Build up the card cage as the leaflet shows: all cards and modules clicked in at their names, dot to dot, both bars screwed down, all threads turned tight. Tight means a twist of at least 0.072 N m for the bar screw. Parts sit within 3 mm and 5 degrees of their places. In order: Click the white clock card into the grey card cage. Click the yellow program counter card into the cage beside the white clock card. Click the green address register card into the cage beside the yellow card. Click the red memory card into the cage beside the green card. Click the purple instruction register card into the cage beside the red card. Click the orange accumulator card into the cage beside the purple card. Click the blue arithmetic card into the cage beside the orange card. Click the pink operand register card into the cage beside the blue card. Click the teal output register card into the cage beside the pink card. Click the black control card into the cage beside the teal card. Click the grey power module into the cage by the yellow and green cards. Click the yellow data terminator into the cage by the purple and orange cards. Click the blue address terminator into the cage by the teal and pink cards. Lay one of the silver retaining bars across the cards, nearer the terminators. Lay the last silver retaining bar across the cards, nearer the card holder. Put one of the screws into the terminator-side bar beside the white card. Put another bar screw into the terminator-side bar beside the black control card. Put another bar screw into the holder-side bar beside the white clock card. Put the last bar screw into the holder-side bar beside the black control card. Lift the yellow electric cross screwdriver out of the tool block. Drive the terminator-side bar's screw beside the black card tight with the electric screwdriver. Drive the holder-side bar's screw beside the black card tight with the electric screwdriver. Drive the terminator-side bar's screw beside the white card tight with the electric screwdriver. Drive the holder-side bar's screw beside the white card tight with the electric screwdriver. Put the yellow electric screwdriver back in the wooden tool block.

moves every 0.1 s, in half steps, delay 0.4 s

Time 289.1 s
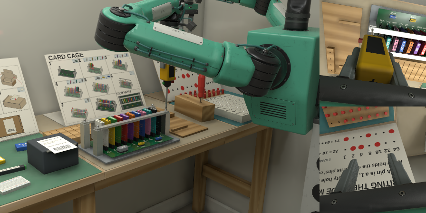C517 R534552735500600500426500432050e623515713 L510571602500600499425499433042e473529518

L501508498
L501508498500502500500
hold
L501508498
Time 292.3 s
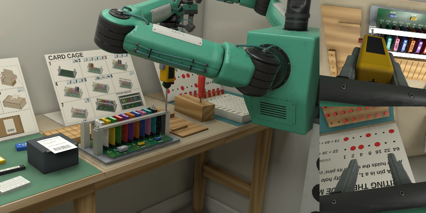C517 R534552735500600500426500432050e623515713 L510572602500600499422500438042e473530519

hold
hold
hold
hold
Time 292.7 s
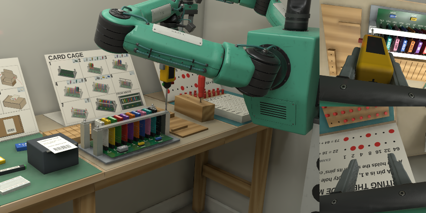C517 R534553735500600500426500432050e623515713 L510572602500600499423500436042e473530519

L501498498500498500500
L501498498500492500500
L501496498500490500500
L501494498502492501500
L501488498502494501500
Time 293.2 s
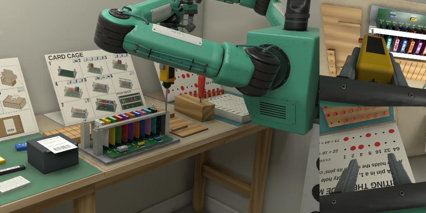C517 R534553735500600500426500432050e623515713 L510572602500600499423500436042e473530519

L500480500
L494472508
L483470520500502500500
L461478545500504500500
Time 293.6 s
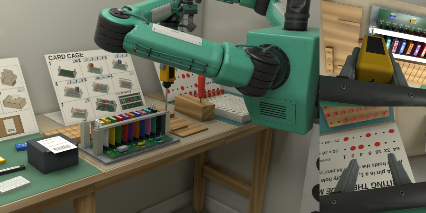C517 R534553735500600500426500432050e623515713 L510572602500600499427500431042e473530519

L446490562e500500543
L447500558502502501500e500504538
L463504542e501506530
L482502518e500506518
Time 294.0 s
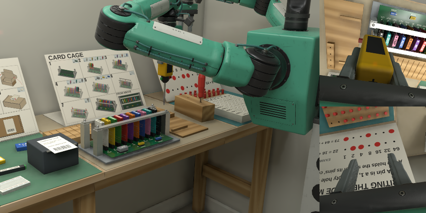C517 R534552735500600500426500432050e623515713 L507567605500600499427500431042e473528520

L496498503e501500507
hold
hold
hold
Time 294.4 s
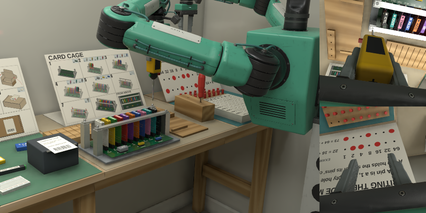C517 R534553735500600500426500432050e623515713 L497568616500600500426500432042e473528527

L502502496500502500500
L505508494
L505512494
L502510496
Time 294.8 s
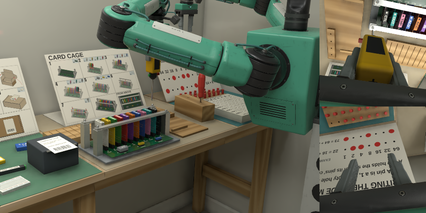C517 R534552735500600500426500432050e623515713 L497568616500600500426500432042e473528528

L501510498
L501510498
L502512496500502500500
L501512498
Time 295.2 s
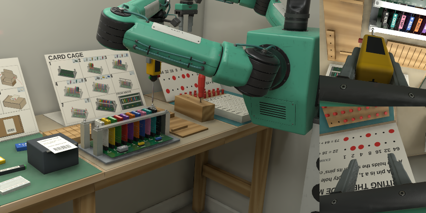C517 R534553735500600500426500432050e623515713 L498570616500600500426500433042e473529528

hold
hold
hold
L501510498500502500500
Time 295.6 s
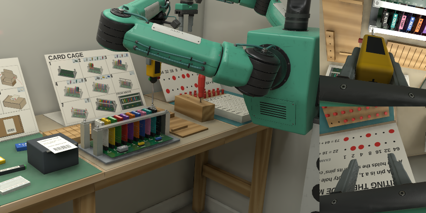C517 R534552735500600500426500432050e623515713 L498571616499600500425500434042e473530527

hold
hold
hold
hold
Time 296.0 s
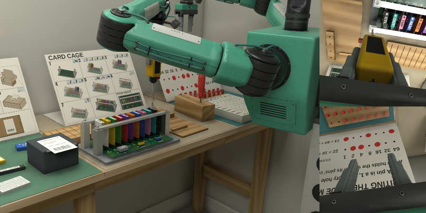C517 R534553735500600500426500432050e623515713 L498571616500600500425500434042e473530528

L501510498500502500500
hold
hold
hold
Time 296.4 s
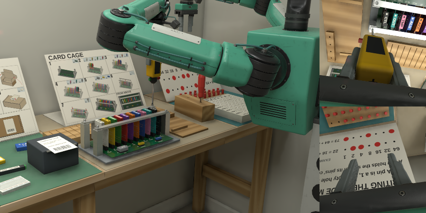C517 R534553735500600500426500432050e623515713 L498571616500600500425500434042e473531528

L499510497501502498500
hold
hold
hold
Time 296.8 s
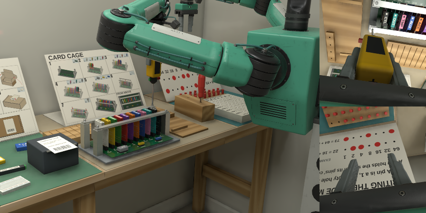C517 R534553735500600500426500432050e623515713 L498572616500600500424499435042e473531528

L501510498502502501500
hold
hold
hold
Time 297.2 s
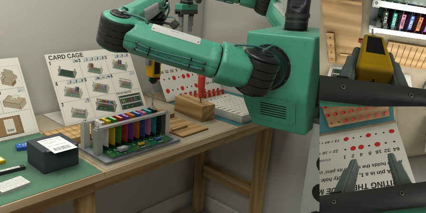C517 R534553735500600500426500432050e623515713 L498572616500600500424500436042e473531528

L501508498500502500500
L501510498
hold
hold
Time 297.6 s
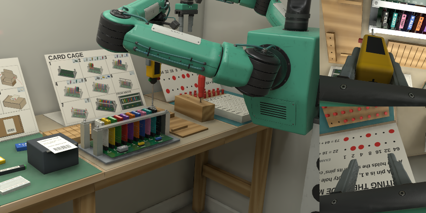C517 R534552735500600500426500432050e623515713 L498572616500600500423500436042e473531527

hold
hold
L501510498500502500500
hold
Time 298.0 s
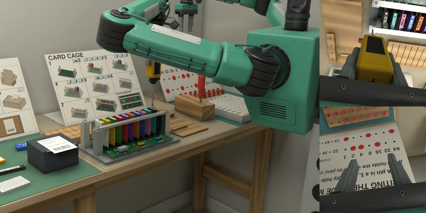C517 R534553735500600500426500432050e623515713 L498572616500600500423500437042e473531528

hold
hold
L501510498500502500500
hold
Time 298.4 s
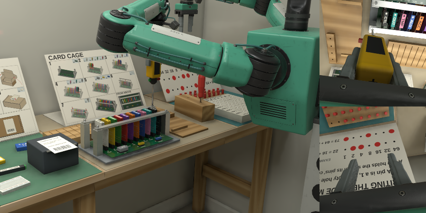C517 R534552735500600500426500432050e623515713 L498572616500600500422500437042e472531528

hold
L500508500
L502510501
L501498498500500500500
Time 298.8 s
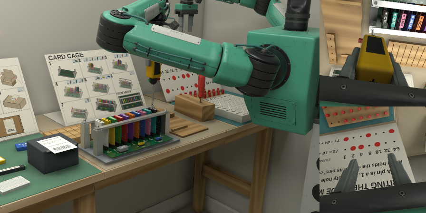C517 R534552735500600500426500432050e623515713 L498572616500600500422500438042e472531528

hold
hold
hold
hold
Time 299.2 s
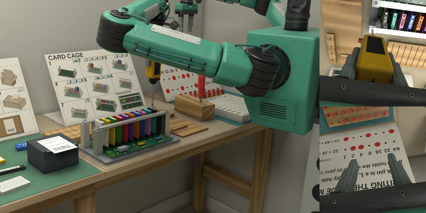C517 R534552735500600500426500432050e623515713 L498572616500600499422500437042e473531528

hold
L501498498502496501500
L501498498500488500500
L501496498500488500500
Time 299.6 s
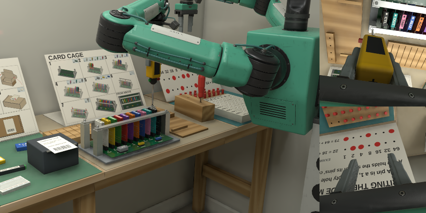C517 R534553735500600500426500432050e623515713 L498572616500600499423500436042e473531528

L501494498502492501500
L502488496
L500480496
L494472486
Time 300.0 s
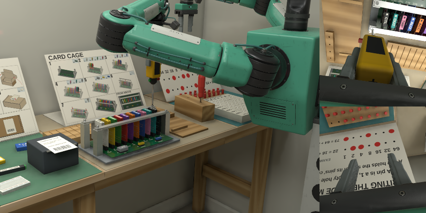C517 R534552735500600500426500432050e623515713 L498572616500600499426500433042e473531528

L484470474
L466478449
L449490424
L439496408e500516408
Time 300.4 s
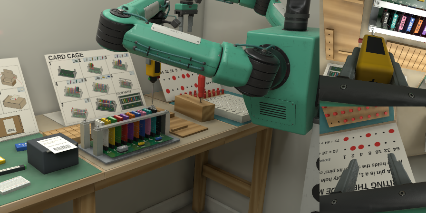C517 R534553735500600500426500432050e623515713 L497569615500600500428500431042e473530527

L438498405500502500500e506516406
L439496408e509518412
L439498408e513522414
L437496409e516522416
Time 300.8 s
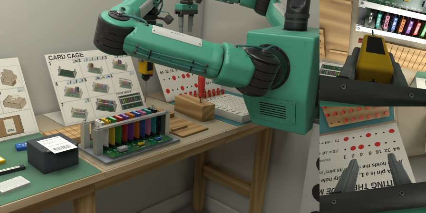C517 R534553735500600500426500432050e623515713 L489567604500600500428500431042e473531517

L438496407e520522422
L439496408500502500500e522522426
L440496411e524520431
L440496411e525518439
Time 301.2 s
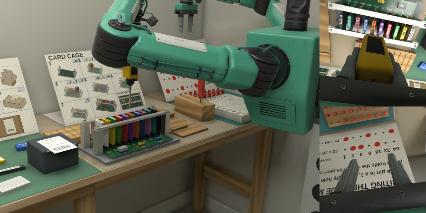C517 R534553735500600500426500432050e623515713 L476567584500600500427500432042e475535496

L443498414e524518445
L456500432e519516458
L470502453e513510475
L487502477499502502500
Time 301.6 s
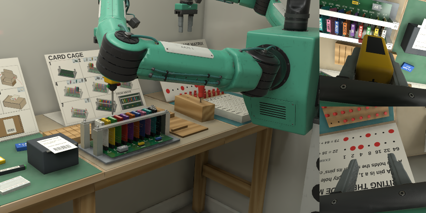C517 R534552735500600500426500432050e623515713 L463567565500600501426501432042e480540479

hold
hold
hold
hold
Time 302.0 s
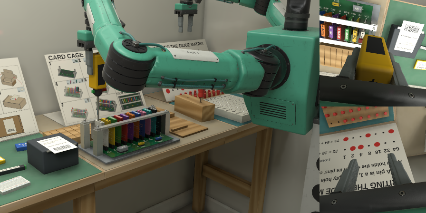C517 R534553735500600500426500432050e623515713 L454568551500600500426501432042e485543469

hold
L504494502
hold
L504494502
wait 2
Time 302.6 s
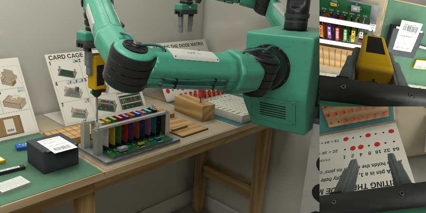C517 R534552735500600500426500432050e623515713 L454568551500600500426500433042e485543469

hold
L503500499
L505506498
L505510498
L504510497
L503508499
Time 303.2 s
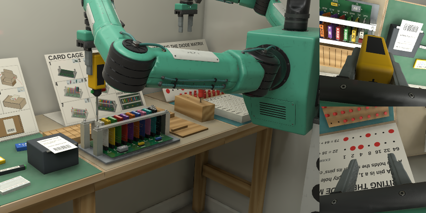C517 R534552735500600500426500432050e623515713 L454568552500600500426500433042e485543469

L503510499498502499500
L503510499
L503510499
hold
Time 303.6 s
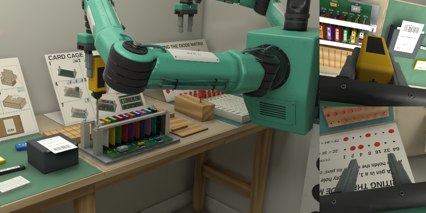C517 R534552735500600500426500432050e623515713 L455570551500600500426500433042e486544468

L502510501501502498500
hold
hold
L503510499
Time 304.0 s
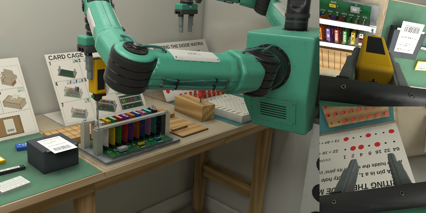C517 R534552735500600500426500432050e623515713 L455571551500600500425499434042e486544468

hold
hold
L503508499501502498500
hold
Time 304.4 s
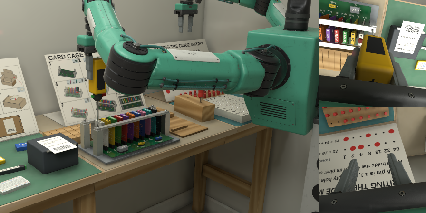C517 R534553735500600500426500432050e623515713 L455571551500600499425499434042e485544469

L503508499
hold
L502510501501502498500
hold
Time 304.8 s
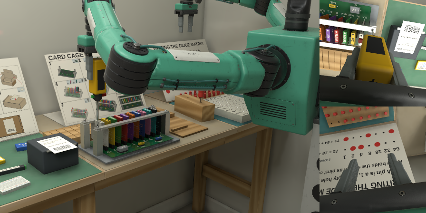C517 R534553735500600500426500432050e623515713 L455572551500600500424500435042e485545468

hold
L503508499
L503508499501502498500
hold
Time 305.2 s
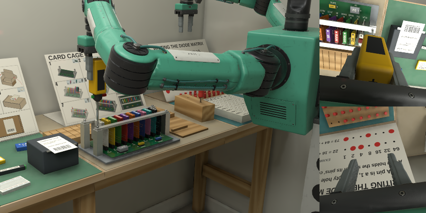C517 R534552735500600500426500432050e623515713 L455572551500600500424500435042e486545468

L503508499
L503510499
L503510499500502500500
hold
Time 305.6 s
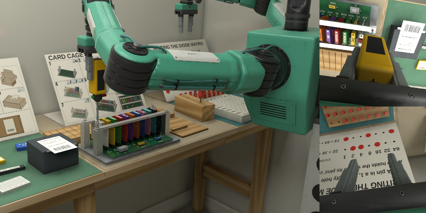C517 R534553735500600500426500432050e623515713 L455572551500600500423500436042e486545468

hold
hold
L500508500501502498500
hold
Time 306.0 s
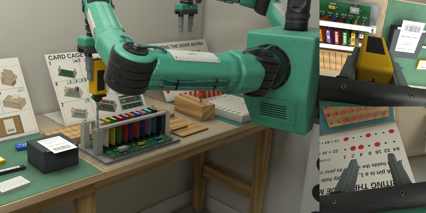C517 R534552735500600500426500432050e623515713 L455572551500600500423499436042e486545468

L503510499
hold
hold
hold
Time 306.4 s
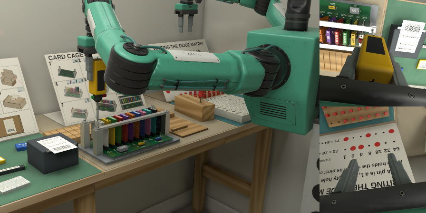C517 R534552735500600500426500432050e623515713 L455572551500600500422500437042e486545468

L502508501501502498500
hold
L502510501
L503496499500500500500
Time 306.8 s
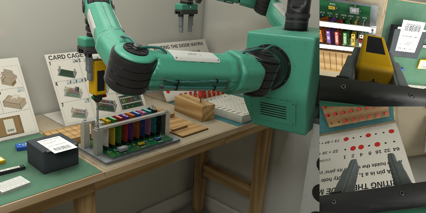C517 R534552735500600500426500432050e623515713 L455572551500600500422500437042e486545468

hold
L503496499
hold
hold
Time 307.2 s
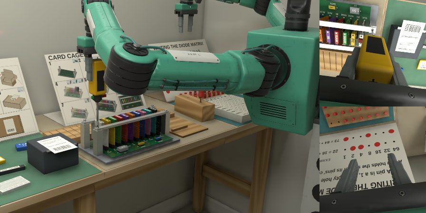C517 R534552735500600500426500432050e623515713 L455572551500600500423500436042e486545468

L503498499499500502500
L503498499499494502500
L503496499500492500500
L503494499500492500500
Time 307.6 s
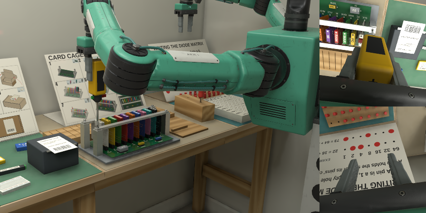C517 R534552735500600500426500432050e623515713 L455572551500600500424500435042e486545468

L503488499500494500500
L502478501
L495470511
L483468525499502502500
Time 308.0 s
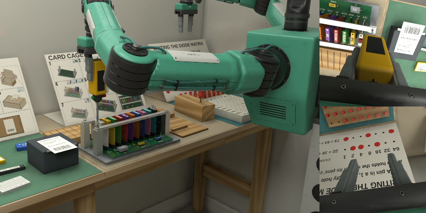C517 R534552735500600500426500432050e623515713 L455572551500600500426500432042e486545468

L462478548
L446490565498504499500
L451500560
L466502543e482490549
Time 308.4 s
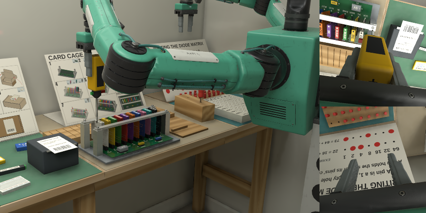C517 R534552735500600500426500432050e623515713 L454568553500600500428500431042e485544470

L485500520501502503500e492492525
hold
hold
L503498499
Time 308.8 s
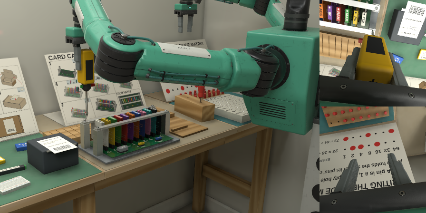C517 R533553735500600500426500432050e623515713 L443567564501600499426500433042e478541483

hold
hold
L504498500
L504504500
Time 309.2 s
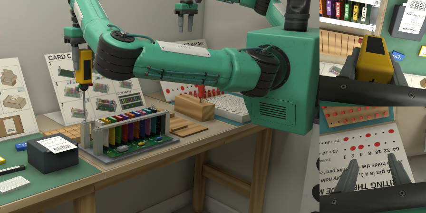C517 R534552735500600500426500432050e623515713 L442568566500600499426499433042e478540485

L504508500
L503510499
L503510499
L503512499500502500500
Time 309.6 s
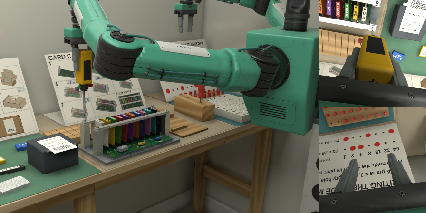C517 R534552735500600500426500432050e623515713 L442568566500600499426499433042e478540485

L503510499
L503510499
L502512501
hold
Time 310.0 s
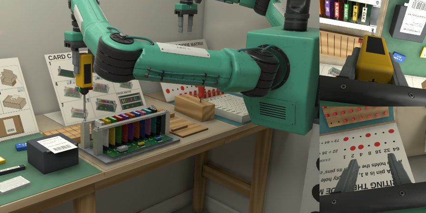C517 R534552735500600500426500432050e623515713 L442571566500600499425499433042e478541485

L500510500501502498500
hold
hold
hold
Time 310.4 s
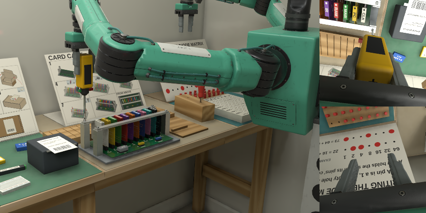C517 R534552735500600500426500432050e623515713 L442571566499600498425498434042e478542484

hold
hold
L503510499501502498500
hold
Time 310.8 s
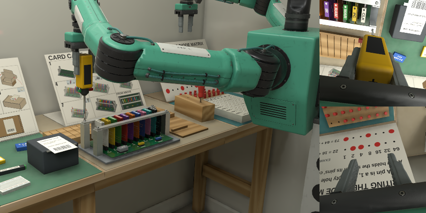C517 R534553735500600500426500432050e623515713 L442571566500600498424499435042e477542485

hold
hold
L502510501501502498500
hold
